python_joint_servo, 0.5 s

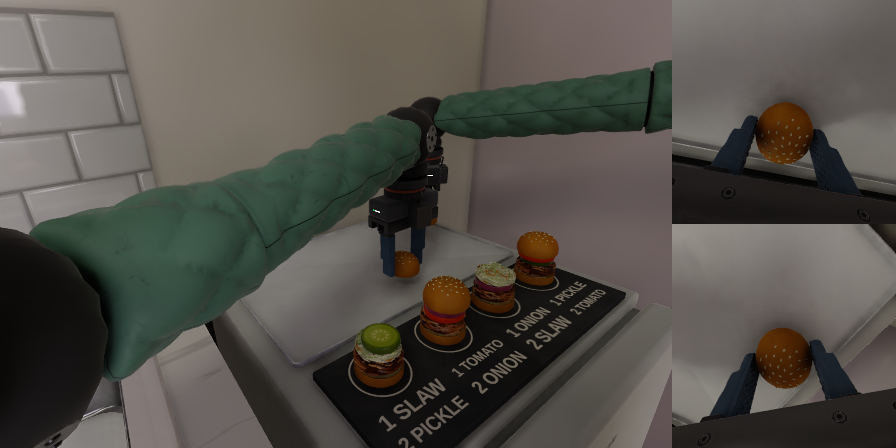R joints 51 32 -59 69 57 -84 -30, 910 -285 47, 0 0 -100, 87 -50 0, 52. L joints 45 10 -65 82 43 -95 70, 751 -121 47, 0 0 -100, 18 -98 0, 54. Torso joints 916. Base. Camera 304 190 337, 85 -37 -37, -41 -91 -5
right.servo_j([0.889, 0.559, -1.037, 1.212, 0.991, -1.473, -0.527])
right.gripper.move(0.052)
left.servo_j([0.785, 0.167, -1.131, 1.424, 0.754, -1.652, 1.217])
left.gripper.move(0.054)
torso.move(0.916)
base.move(0.000, 0.000, 0.000)

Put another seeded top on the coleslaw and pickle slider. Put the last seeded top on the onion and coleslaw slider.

right.servo_j([0.796, 0.697, -1.031, 1.611, 0.997, -1.569, -0.298])
left.servo_j([0.742, 0.315, -1.101, 1.728, 0.799, -1.778, 1.311])
left.gripper.move(0.053)
